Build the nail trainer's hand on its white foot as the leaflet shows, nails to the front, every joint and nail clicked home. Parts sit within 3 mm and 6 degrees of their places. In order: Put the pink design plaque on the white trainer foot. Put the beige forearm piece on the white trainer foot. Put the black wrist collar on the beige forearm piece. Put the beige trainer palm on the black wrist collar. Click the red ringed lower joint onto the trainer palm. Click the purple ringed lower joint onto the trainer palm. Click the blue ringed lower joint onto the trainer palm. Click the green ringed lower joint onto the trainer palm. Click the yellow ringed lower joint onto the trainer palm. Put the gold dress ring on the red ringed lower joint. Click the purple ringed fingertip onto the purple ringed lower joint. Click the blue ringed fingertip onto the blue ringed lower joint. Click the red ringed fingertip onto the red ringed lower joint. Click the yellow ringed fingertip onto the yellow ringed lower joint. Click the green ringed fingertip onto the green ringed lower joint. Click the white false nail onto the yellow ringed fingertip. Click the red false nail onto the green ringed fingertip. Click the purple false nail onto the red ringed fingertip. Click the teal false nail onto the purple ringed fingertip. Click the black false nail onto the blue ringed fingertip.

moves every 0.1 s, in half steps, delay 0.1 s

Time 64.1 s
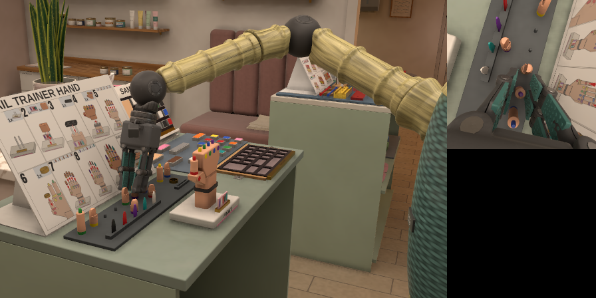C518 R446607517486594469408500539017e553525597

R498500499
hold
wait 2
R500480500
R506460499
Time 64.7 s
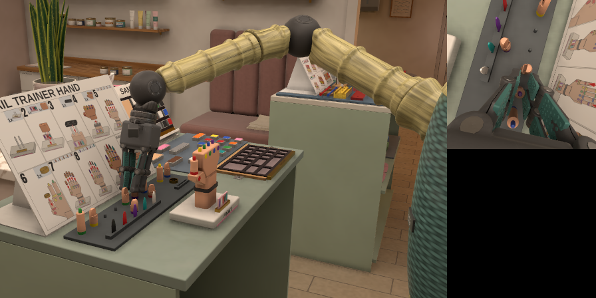C518 R445607517486594469408500539016e553525596

R527442496
R549432490e540468517
R564426490e549468521
R573428489e554466522
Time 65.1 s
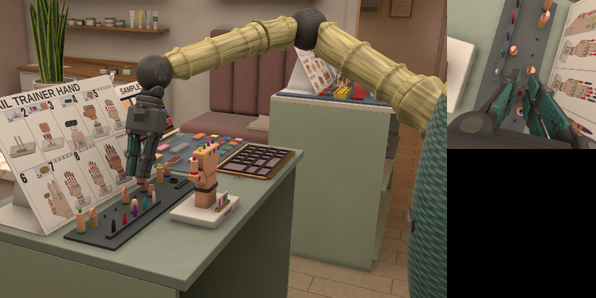C518 R451596516486594469408499540016e559520598

R574430487500502497500e555466521
R574430487e556468519
R575430486e555472518
R575428486e556472516
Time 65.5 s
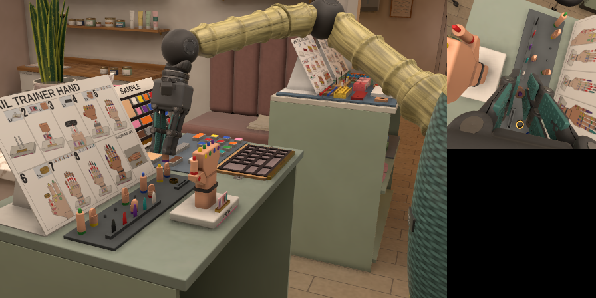C518 R466581514486594469409499541016e571512603

R576430488e554474515
R574432487e554478515
R568436488e550480511
R561448490e543484511
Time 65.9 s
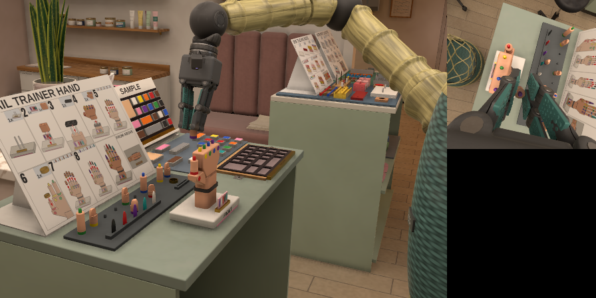C518 R483565511486594469409500541016e583507606

R539480493e524494509
R517510495
R502518497
hold
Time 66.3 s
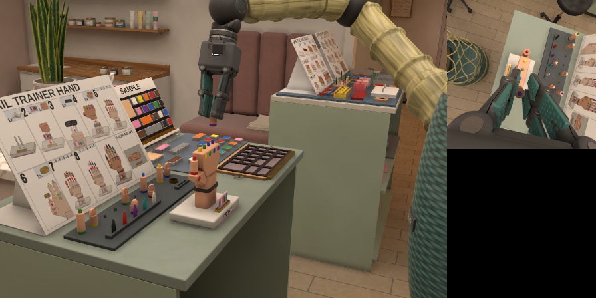C518 R492560510486594469409500541016e589505608

hold
hold
R500510500496500502500
R500520503493500502500
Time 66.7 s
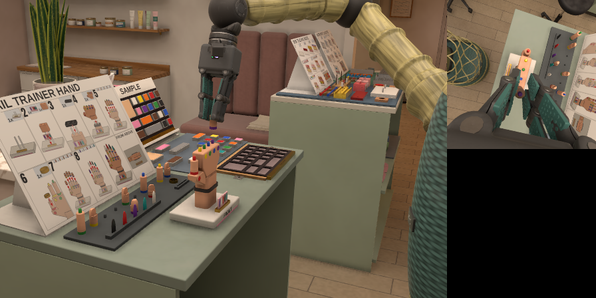C518 R492561510486594469409500541016e589505608

R502522504493500502500
R500518503494500501500
R500516500497500500500
R500514497
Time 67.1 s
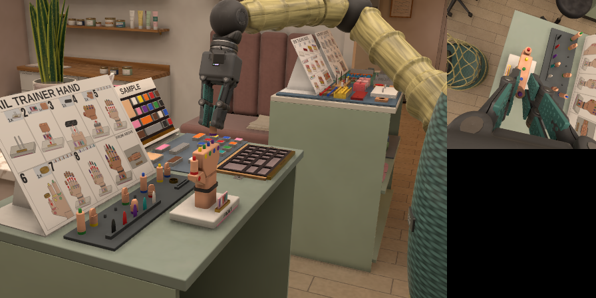C518 R492565510485592464409501541016e591509611

R501512498
R501512498
R500512500
R498514499
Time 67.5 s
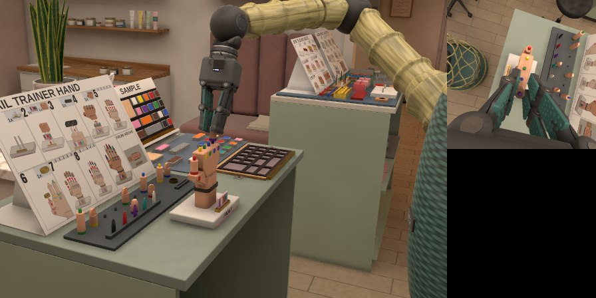C518 R492568510485592464409501541016e590510611

R500518497
R500520497
R500518497
hold
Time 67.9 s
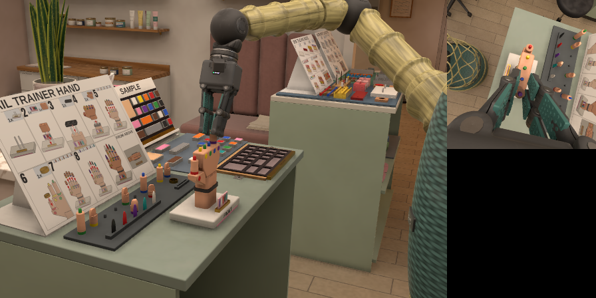C518 R492570510485592464409501541016e590510611

R498512499
hold
hold
R500506497501500498500e493506499
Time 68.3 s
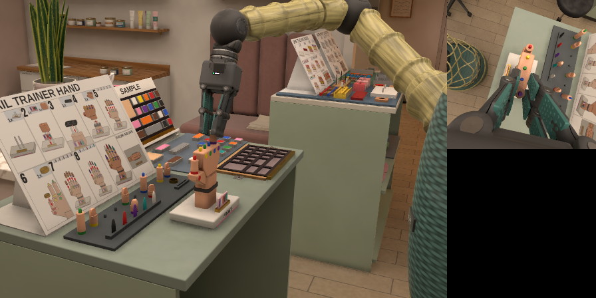C518 R492570510485592464409501541016e590510611

R498502496505500497500
R498496496505500497500
R498492496505500497500
hold
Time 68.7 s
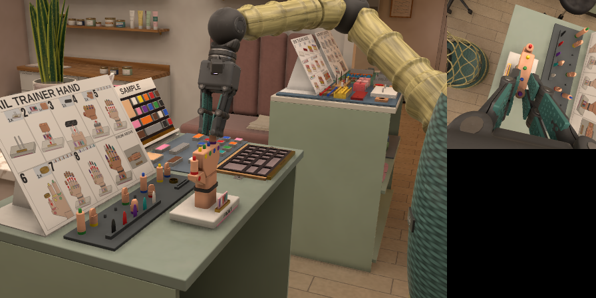C518 R492570510487593467409502541016e589509610

R500496500503500500500
hold
hold
R501502498
R501506498500500500511
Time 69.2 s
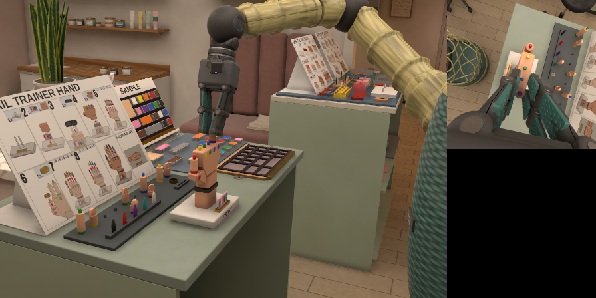C518 R492569510487594468409501541016e588508609

hold
hold
hold
hold
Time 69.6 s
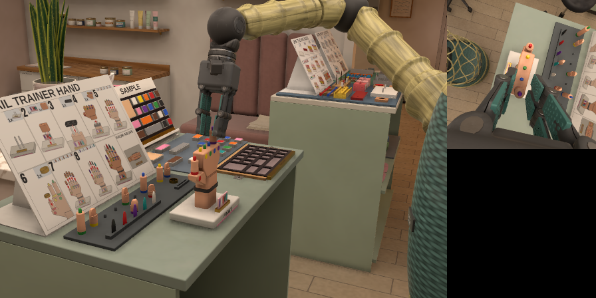C518 R492570510487594468409501541027e588508609

R500500500
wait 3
R501482498
R498462499
R490452503
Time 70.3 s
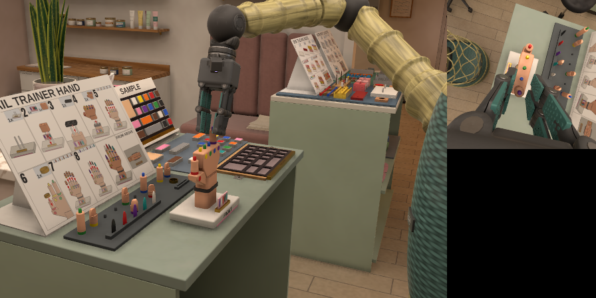C518 R492567510487594468409501541027e588508609

R477454507496500502500
R448478520492500504500e485516503
R421508532488500506500e471534508
R411538534487500507500e465544508
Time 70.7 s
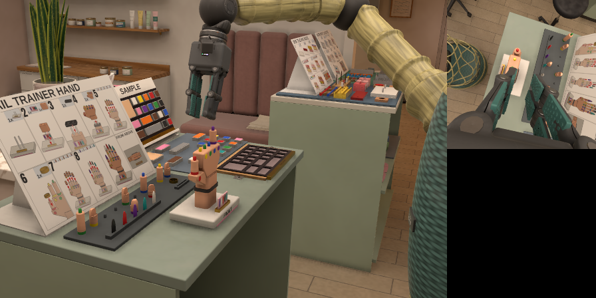C518 R484560513485592464409501540027e587507609

R417556531487500507503e467548510
R426564528487500507500e467550510
R428570527488500508500e467552510
R428574527489500507500e465556508
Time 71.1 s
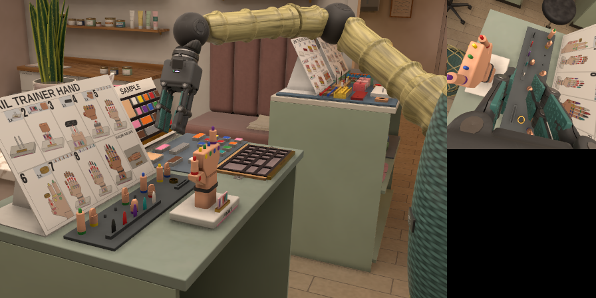C518 R466572520482587455408501540030e580517610

R430574527489500507500e465556505
R439570526489502507500
R450564521491502505500
R470552512
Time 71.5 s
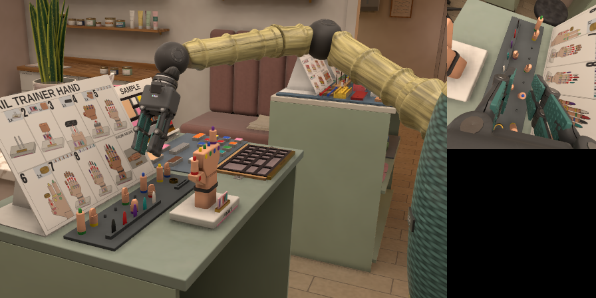C518 R452588526478583448408501540030e572528611

R490540503
R498520499
hold
hold
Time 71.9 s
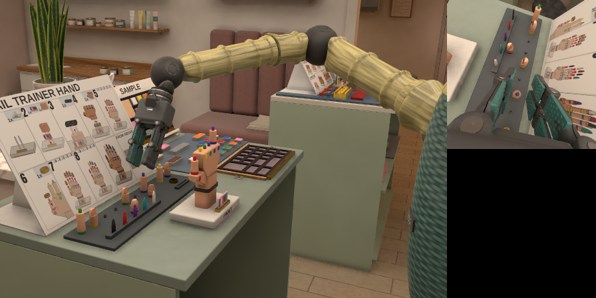C518 R449594527477582447408500540030e569533611

hold
R501510498499500502497
R500522497
R498530499
R498530499
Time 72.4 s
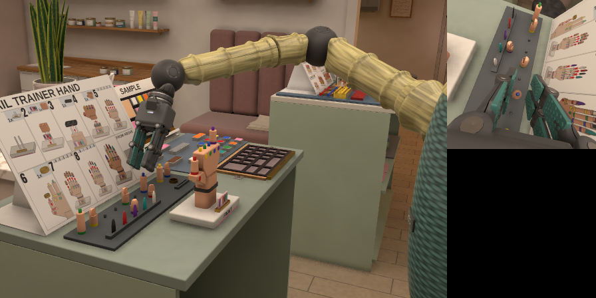C518 R449597527477582447408500540027e569534611

R501526498
R501522498
R501514498
hold
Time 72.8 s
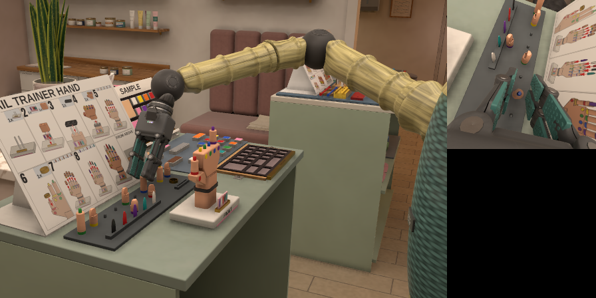C518 R449603527477581447408500540027e568536612

hold
R501498498503500500473
Re499506502
R501500498500500500500
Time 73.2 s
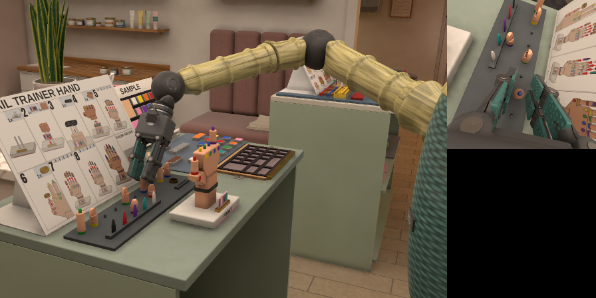C518 R449604527477582447408500540022e568536611

hold
R500500500
hold
hold
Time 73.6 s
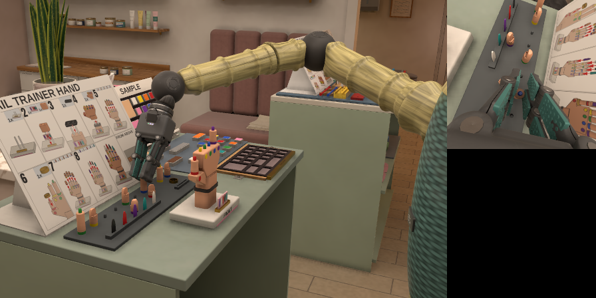C518 R449604527477582447408500540016e568537612

R500480500
R502456497
R522434482
R544424464
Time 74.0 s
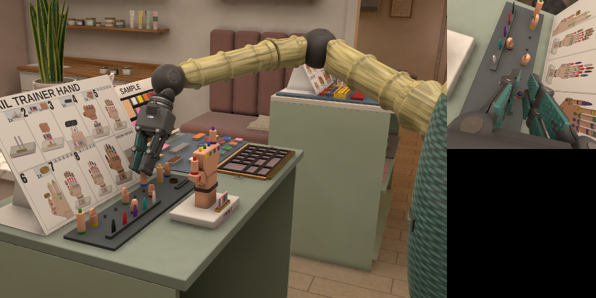C518 R450597526477582447408500540015e569535612

R555418457
R560420453e533462503
R560422453e532466502
R560422453e531462499
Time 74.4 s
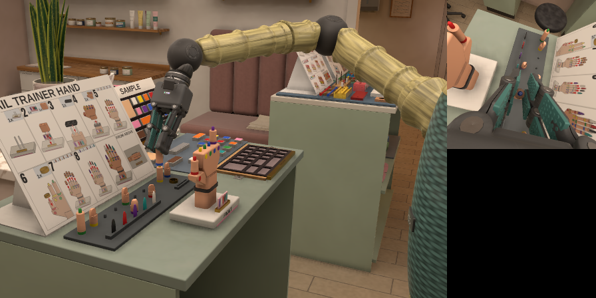C518 R462580517476582448408499540015e576526612

R561420452e530462498
R561420452e528462497
R556424455e525464494
R549438460e521468493
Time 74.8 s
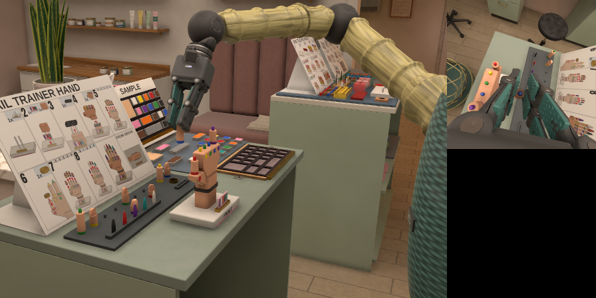C518 R475563507476582448408499540015e583517612

R534474473e512484497
R517508485e504500501
R504514495498500499500e500506503
Re499502502
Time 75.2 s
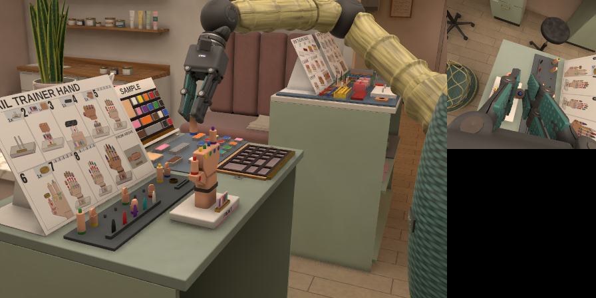C518 R482559502477582447408500540015e586513611

hold
hold
R513504503502500501500
R528504510
